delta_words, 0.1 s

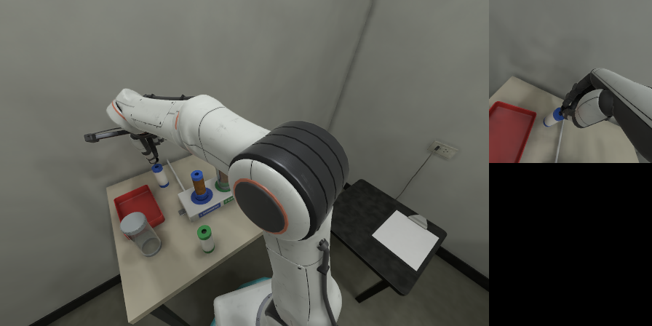R -349 447 534, -4 100 7, -44 -8 89, 4, tips 22 53 176, 33 78 178, 8 80 178, -14 61 80, -31 59 72. Camera 609, 0 67 74, 100 0 0

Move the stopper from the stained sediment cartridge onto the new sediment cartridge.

R right 1 down 5 close 4t501523492i498491496m500489495r500500500l501500501
